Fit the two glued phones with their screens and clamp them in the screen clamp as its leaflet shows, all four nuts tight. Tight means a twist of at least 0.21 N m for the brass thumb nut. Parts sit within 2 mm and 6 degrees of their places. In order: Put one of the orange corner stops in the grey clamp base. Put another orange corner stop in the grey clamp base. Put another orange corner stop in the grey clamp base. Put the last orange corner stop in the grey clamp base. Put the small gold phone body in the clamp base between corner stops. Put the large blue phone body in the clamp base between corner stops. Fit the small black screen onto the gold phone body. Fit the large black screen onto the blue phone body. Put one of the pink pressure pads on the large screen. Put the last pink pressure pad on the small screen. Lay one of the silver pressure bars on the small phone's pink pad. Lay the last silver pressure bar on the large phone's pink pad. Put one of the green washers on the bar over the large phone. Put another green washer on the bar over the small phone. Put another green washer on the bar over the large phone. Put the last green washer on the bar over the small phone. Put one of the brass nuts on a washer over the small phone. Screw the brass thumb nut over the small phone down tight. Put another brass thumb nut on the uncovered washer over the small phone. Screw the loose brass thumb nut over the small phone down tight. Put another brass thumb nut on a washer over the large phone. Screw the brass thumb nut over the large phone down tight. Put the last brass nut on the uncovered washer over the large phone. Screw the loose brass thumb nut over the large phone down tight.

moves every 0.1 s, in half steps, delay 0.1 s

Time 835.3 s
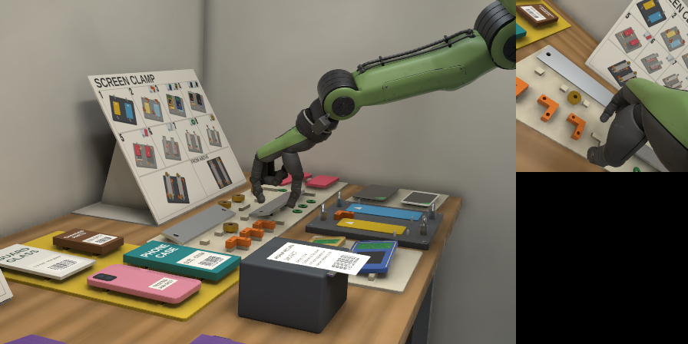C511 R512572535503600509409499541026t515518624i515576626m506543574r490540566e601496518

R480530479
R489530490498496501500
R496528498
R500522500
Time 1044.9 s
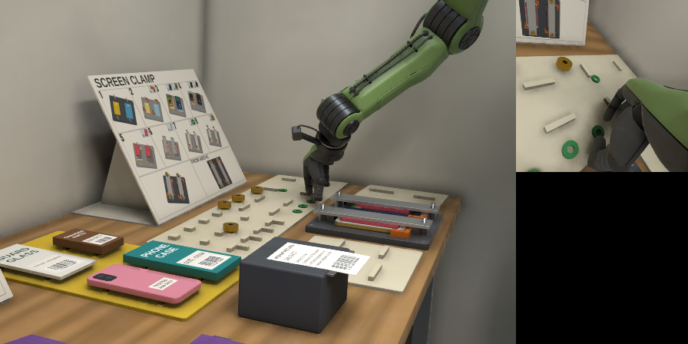C511 R533585589499600501483499599015t518526607i517568607m506544575r490540566e595492576

R500512498498504500500
R500512498500508500500
R500510498500506500500
hold
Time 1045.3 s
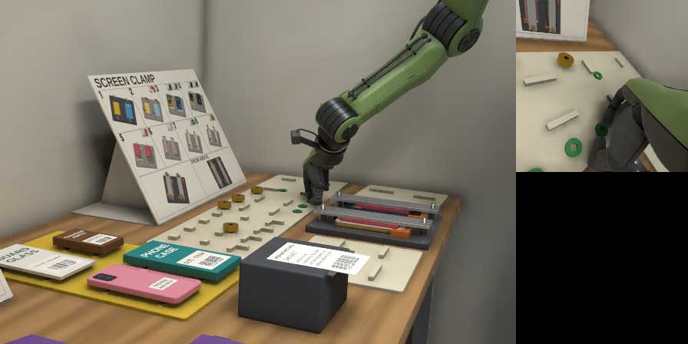C511 R533588589499600500486500599015t518526607i517568607m506544575r490540566e594493574

hold
Rt500504500i500496501
hold
Ri500496501
Rt500503500i500495500
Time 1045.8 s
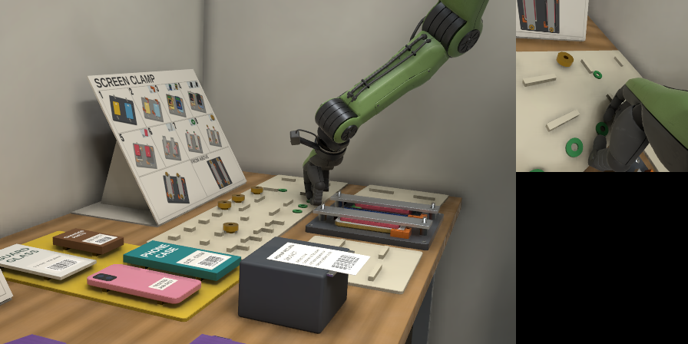C511 R533588589499600500487500599012t517528606i517567607m506544575r490540566e594493574

hold
Ri501495500
Rt500502500i500496501
Ri500496501
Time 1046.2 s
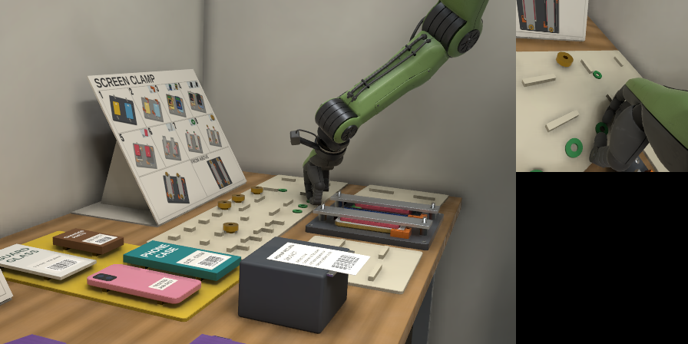C511 R533588589499600500487500599007t518531606i518563607m506543575r490540566e594493574

Rt500498500i500500501
R500504500t500501499i500498499m500500498r500500499
Rt500502498i500497498m500500497r500500497
Rt500504499i500496499m500500497
